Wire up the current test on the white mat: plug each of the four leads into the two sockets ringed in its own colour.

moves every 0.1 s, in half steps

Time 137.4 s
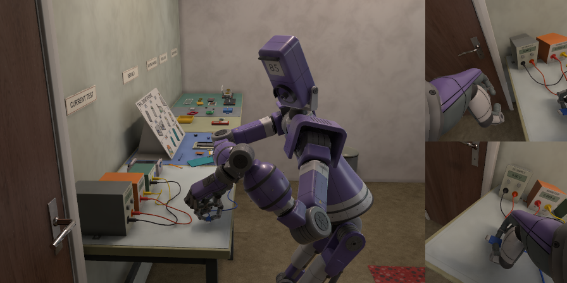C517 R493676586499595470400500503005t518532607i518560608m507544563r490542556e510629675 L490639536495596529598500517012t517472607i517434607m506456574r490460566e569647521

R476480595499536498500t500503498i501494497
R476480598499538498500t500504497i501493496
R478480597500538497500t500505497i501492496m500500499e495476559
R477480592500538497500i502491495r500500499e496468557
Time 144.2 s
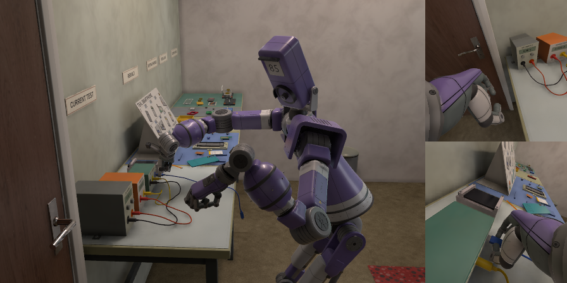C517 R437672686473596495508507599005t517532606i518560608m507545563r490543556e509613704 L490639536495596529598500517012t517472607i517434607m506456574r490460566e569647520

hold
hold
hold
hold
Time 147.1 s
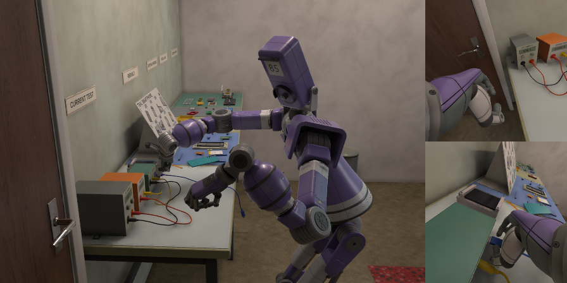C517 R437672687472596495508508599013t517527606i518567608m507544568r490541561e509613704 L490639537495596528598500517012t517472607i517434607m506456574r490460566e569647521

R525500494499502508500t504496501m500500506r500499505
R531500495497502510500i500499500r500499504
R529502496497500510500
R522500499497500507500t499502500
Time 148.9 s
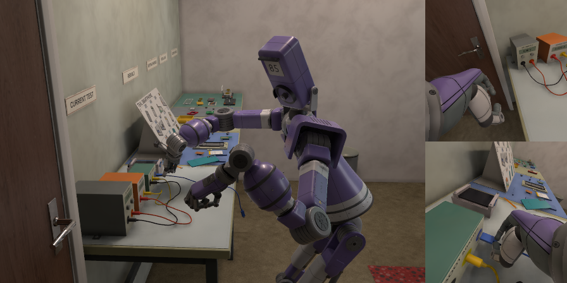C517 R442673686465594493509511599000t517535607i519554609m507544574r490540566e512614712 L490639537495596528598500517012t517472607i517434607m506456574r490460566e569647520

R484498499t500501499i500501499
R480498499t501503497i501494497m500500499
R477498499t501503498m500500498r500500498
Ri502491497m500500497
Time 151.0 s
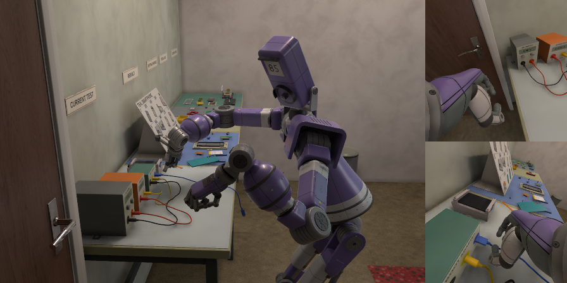C517 R444666685465593493509511599012t518528607i518566608m506544574r490540566e513610714 L490639536495596529598500517012t517472607i517434607m506456574r490460566e569647520

R529490496502504499500
R549484490502504496500e508484514
R567482484503506493500t500501500e506468513
R583486478503508490500i500499500e506452508
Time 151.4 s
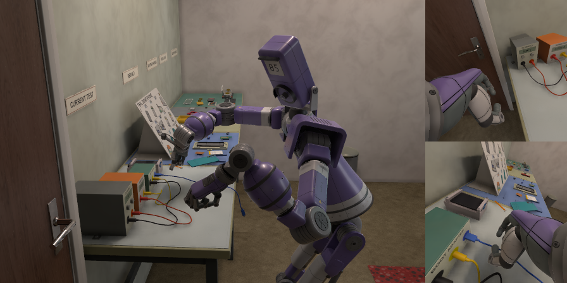C517 R454663684467594495512509599011t518528607i518566608m506544574r490540566e514607717 L490639536495596528598500517012t517472607i517434607m506456574r490460566e569646521

R592494474503510490500e503446500
R597500471503510490500e500442490
R597508468502510489500e498444480
R596510466504510488500e495448469
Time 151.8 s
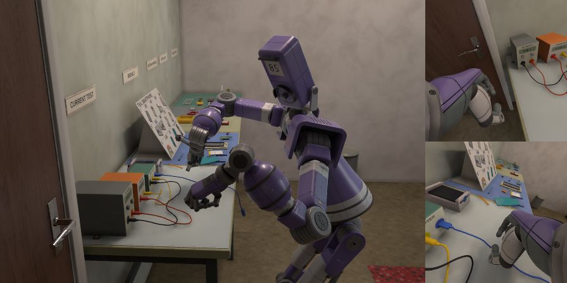C517 R471663679472596499518507598010t518529607i518565608m506544574r490540566e514595715 L490639536495596529598500517012t517472607i517434607m506456574r490460566e569647521

R597512468504510488500e495454465
R599514467502510489500e493466463
R596516469502510489500e493470463
R596518474503508490500e492484464
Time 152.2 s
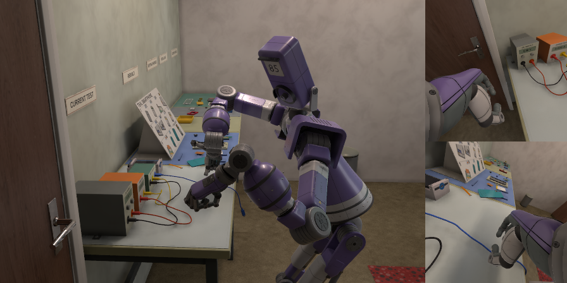C517 R492665672478598503525503597010t518529607i518565608m506544574r490540566e513587708 L490639536495596529598500517012t517472607i517434607m506456574r490460566e568647520

R596522476503506493500e489504471
R588526482501504494500e489514474
R576528486
R555520491
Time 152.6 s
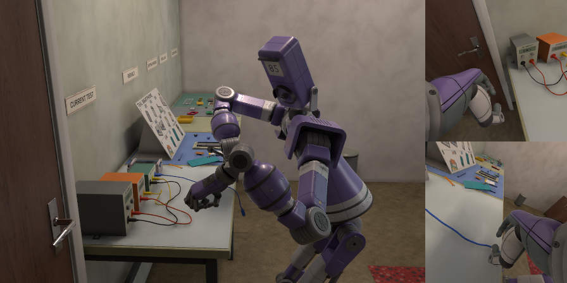C517 R513671668482598505529500596010t518529607i518565608m506544574r490540566e511589702 L490639537495596529598500517012t517472607i517434607m506456574r490460566e568647520

R538514495499502498500
R516508498
R504504499
hold
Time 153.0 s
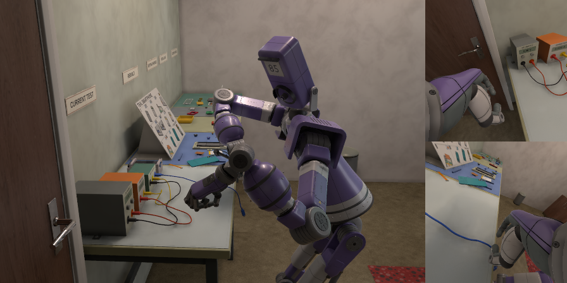C517 R518673667483598505530500596010t518529607i518565608m506544574r490540566e510591701 L490639536495596528598500517012t517472607i517434607m506456574r490460566e568647520

R500500500
R500502500t500502500i500498500
R497512502t500502499i500498499r500500499
R492524503t500501500i500498500r499500500
R492534503500502500500t500501499i500498499r500500499
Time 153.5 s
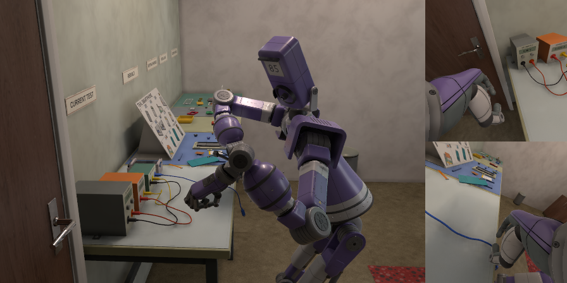C517 R517675667483598505530500596008t518531606i518563608m506544574r490540566e510592701 L490639536495596528598500517012t517472607i517434607m506456574r490460566e568647520

R491540501t500503499i500496499m500500498r500500498
R494536502500502500500t500499500i500499500m500500501r501500500
R498528501t500500501i500501501m500500501r500500501
R500514500t500499501
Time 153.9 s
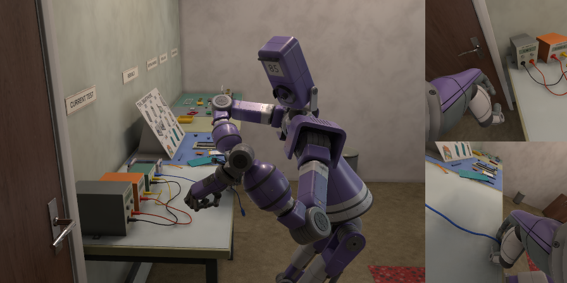C517 R516683668483598505531500595006t518531606i518562608m506543574r490540565e509598700 L490639536495596529598500517012t517472607i517434607m506456574r490460566e568647520

R500504500
hold
Rt500503500i500497500
Rt500505500i500495500
Ri501495500
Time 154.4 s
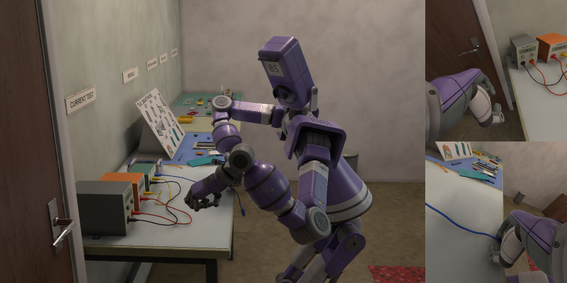C517 R516683668483598505531500595003t518534607i518560608m506543574r490540566e509598700 L490639536495596528598500517012t517472607i517434607m506456574r490460566e568647520

Ri501494500
Ri501494500
Rt500501500i500495500
Rt500502500i500495499
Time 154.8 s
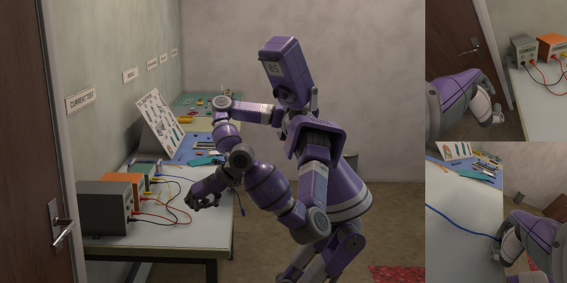C517 R516683668483598505531500595000t518536607i519554608m506543574r490540566e509598700 L490639536495596528598500517012t517472607i517434607m506456574r490460566e568647520

Rt500503500i501495499
Rt500504500i501495498
Rt500505500i501495498
Rt500503498i500496497m500500499
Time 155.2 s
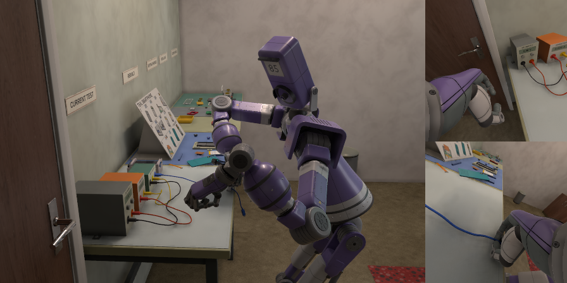C517 R516683668483598505531500595000t518537607i519552609m506543574r490540566e509598700 L490639536495596528598500517012t517472607i517434607m506456574r490460566e568647520

Rt500505497i501494496m500500497r500500498
Rt501506496i502493495r500500497
Rm500500497r500500497
Rm500500497r500500497
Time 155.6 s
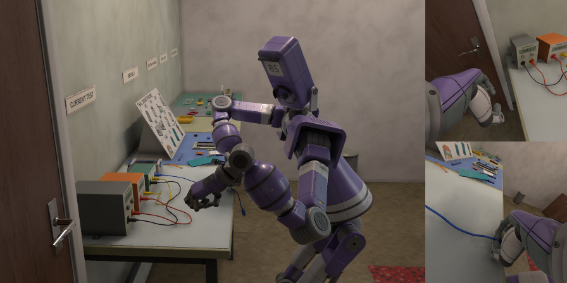C517 R516683668483598505531500595000t518538606i521552608m506544571r490540563e509598700 L490639536495596529598500517012t517472607i517434607m506456574r490460566e568647520

Ri499493496m500500497r500500497
Rm500500497r500500497
Rt500507497m500500497r500501497
Rm500500497r500501497
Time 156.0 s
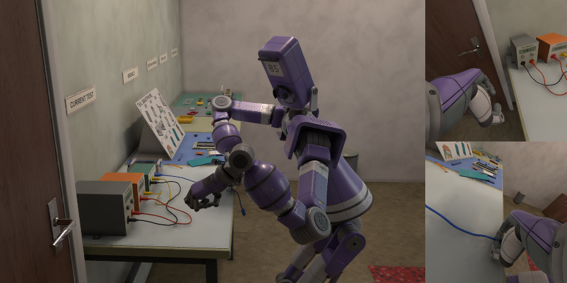C517 R516683668483598505531500595000t518537606i519552608m506544568r490540560e509598700 L490639536495596529598500517012t517472607i517434607m506456574r490460566e568647520

Rm500500497
Rm500500497r500501498
Rm500501498
R497490500r500501499
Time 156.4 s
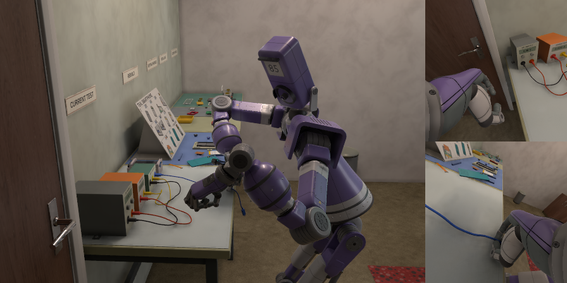C517 R516683668483598505531500595000t518538606i519552608m506544564r490542557e509598700 L490639536495596529598500517012t517472607i517434607m506456574r490460566e568647520

R494476499m500501499r500501499
R491456501500498500500
R488438501500496500500
R485426503500494500500e517446517
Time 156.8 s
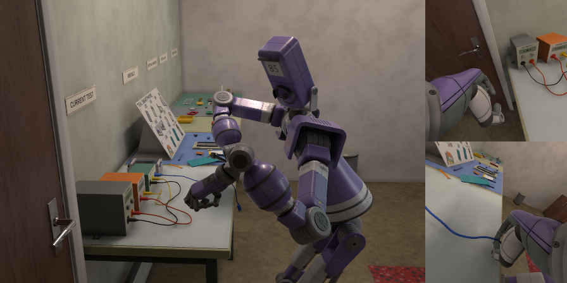C517 R514675668483598505530501596000t518538606i519552608m506545563r490543556e510592702 L490639536495596529598500517012t517472607i517434607m506456574r490460566e568647520

R479422505500490500500e521442519
R473420510500484500500e526438523
R468422513502478499500e534426520
R467430516502472499500e535434519
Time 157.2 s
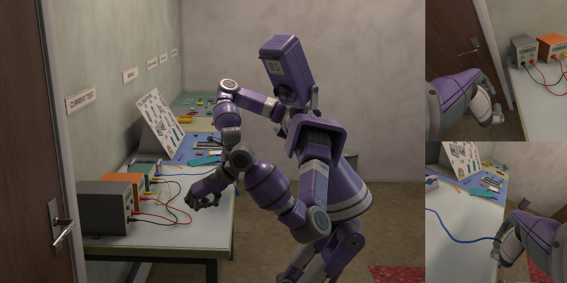C517 R509658670483598503519501598000t518538606i519552608m506545563r490543556e516578707 L490639536494596528598501517012t517472607i517434607m506456574r490460566e569646521

R469444519500466500500e535458532
R472458520500464503500
R476476522500462500500
R481488521500462500500
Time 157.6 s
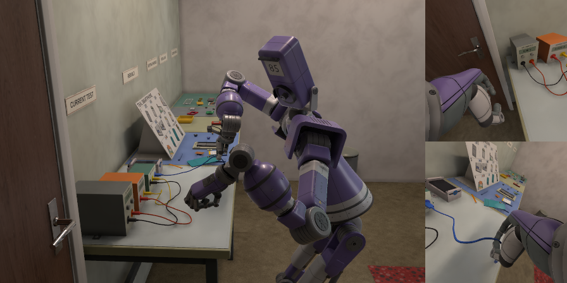C517 R503648674483598498493501600000t518538606i519552608m506545563r490543556e522572715 L490639537495596529598500517012t517472607i517434607m506456574r490460566e569647521

R482496520501464502500
R485500520501464502500
R485500520500462500500
R485500520500462500500
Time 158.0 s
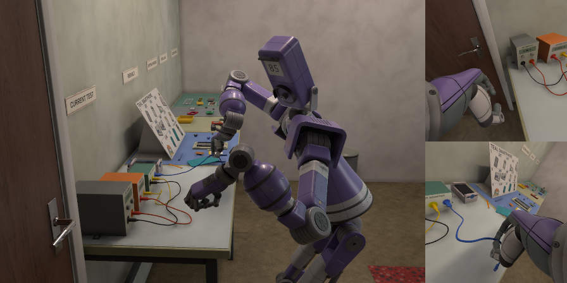C517 R499648678484598494466500594000t518538606i519552608m506545563r490543556e527573724 L490639536495596529598500517012t517472607i517434607m506456574r490460566e569647521

R485500520500462500500
R485502520500462500500
R485502520500464500500
R485502520501462502500
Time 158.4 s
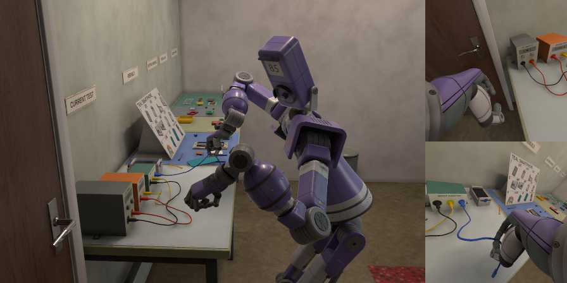C517 R497648681486599490444500583000t518538606i519552608m506545563r490543556e535577735 L490639536495596529598500517012t517472607i517434607m506456574r490460566e569647521

R484500519501462502500e541530552
R485500520500462500500e545548557
R485500520500464500500e548552557
R483502522498462501500e553544548
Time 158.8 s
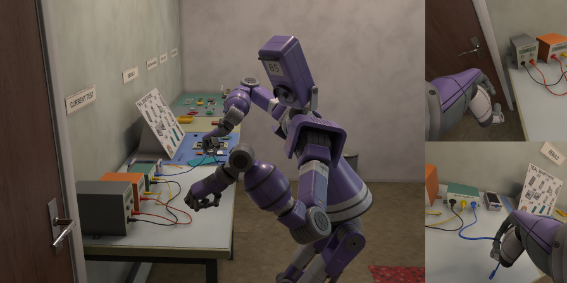C517 R493648686489599486422500562000t518538606i519552608m506545563r490543556e544585746 L490639536495596529598500517012t517472607i517434607m506456574r490460566e569647521

R483502522498462501500e554538542
R484500519500462500500
R484500519500462500500
R487504519500464500500
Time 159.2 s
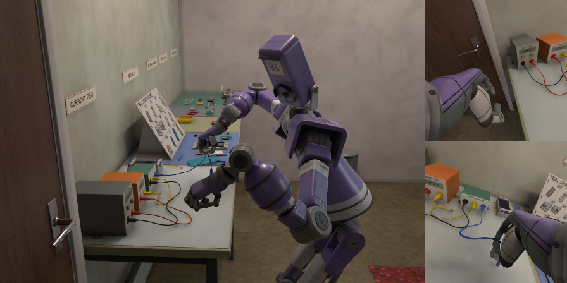C517 R490649690494598484407501538000t518538606i519552608m506545563r490543556e554592753 L490639536495596529598500517012t517472607i517434607m506456574r490460566e569647521

R487500516500468500500
R489500512500474500500
R492500510500482500500
R495500506498490501500
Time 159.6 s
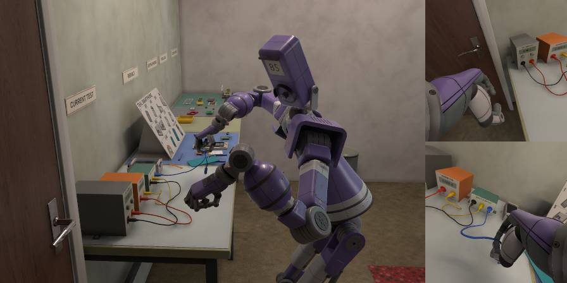C517 R488649693497598483402501519000t518538606i519552608m506545563r490543556e560596756 L490639536495596529598500517012t517472607i517434607m506456574r490460566e569647521

hold
hold
hold
hold
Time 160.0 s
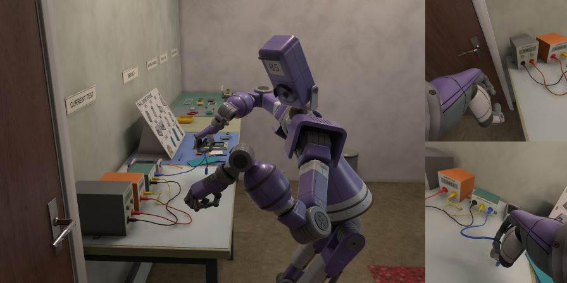C517 R487649693497598482402500518000t518538606i519552608m506545563r490543556e561596757 L490639536495596529598500517012t517472607i517434607m506456574r490460566e569647521

hold
hold
R501512492502496499500
R503528480502492499500
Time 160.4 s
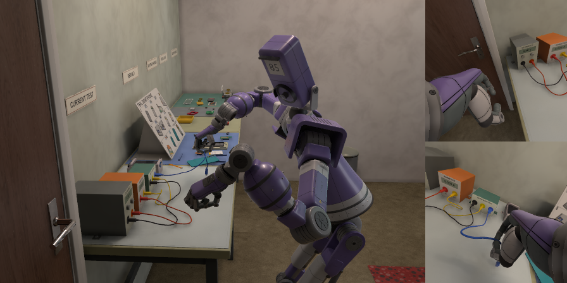C517 R487650692497598482401501517000t518538606i519552608m506545563r490543556e560596756 L490639537495596528598500517012t517472607i517434607m506456574r490460566e569647521

R505540472500488500500
R506548467500486500500
R506552464500488500500
R507550461500490500500
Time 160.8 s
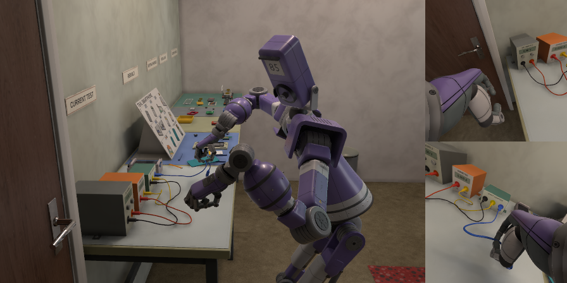C517 R488658687499599483400501509000t518538606i519552608m506545563r490543556e555597755 L490639536495596528598500517012t517472607i517434607m506456574r490460566e569647521

R507548458498490501500
R508548455498492501500
R507546458500494500500
R507544458500496500500
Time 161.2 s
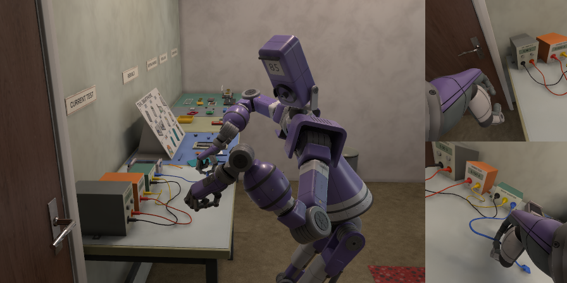C517 R490669677500598482400501502000t518538606i519552608m506545563r490543556e546600750 L490639537495596528598500517012t517472607i517434607m506456574r490460566e569646521

R506542459500496500500
R507540461
R506536464
R506534467
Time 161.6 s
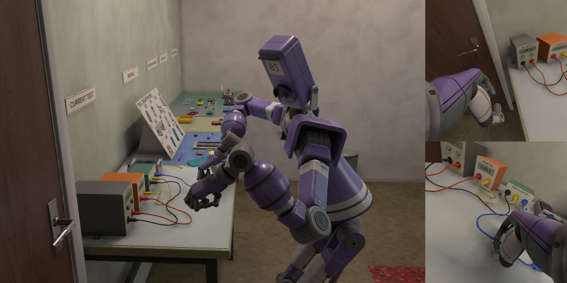C517 R492678668501598482400501500000t518538606i519552608m506545563r490543556e537604745 L490639536495596528598500517012t517472607i517434607m506456574r490460566e569646521

R505532472
R504526478
R502514486
hold
